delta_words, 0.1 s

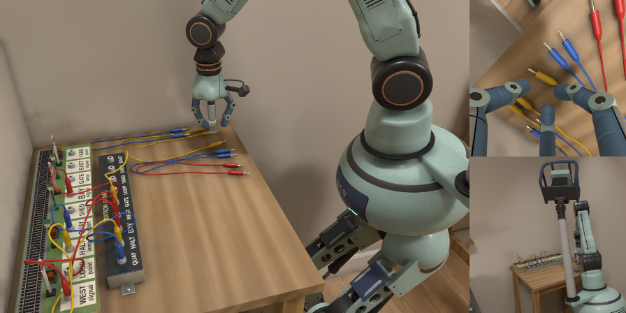R -53 548 968, 3 100 2, -83 4 -56, 28, tips 0 -31 146, 15 9 146, -15 8 146. Base. Camera 612, 0 55 83, 100 0 0

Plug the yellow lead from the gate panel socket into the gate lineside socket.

R open 2t500497500i500500500m500500500 B500500500
